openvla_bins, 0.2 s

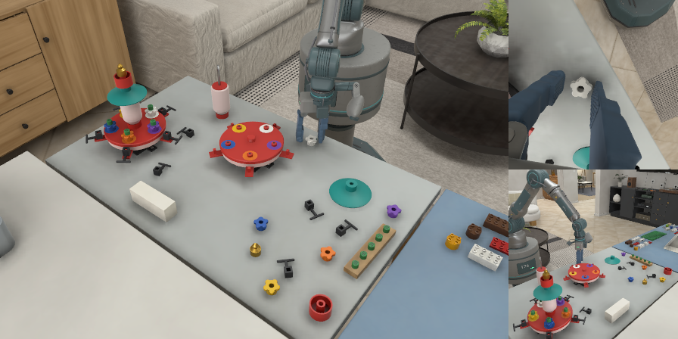R 191 -97 1395, 3 74 67, 100 -3 -1, 46. Base. Camera 1640, -3 -74 -67

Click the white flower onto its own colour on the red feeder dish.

127 130 130 128 128 128 131 128 128 128
